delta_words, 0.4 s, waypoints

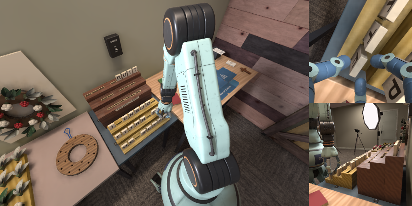R 68 714 432, 0 100 1, -63 -1 78, 34, tips 0 -25 147, 22 12 147, -22 13 147. Base. Camera 790, 0 80 59, 100 0 0

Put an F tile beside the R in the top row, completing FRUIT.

R down 15 tipaway 0 close 2t500503500i497498500m503498500 B500500500
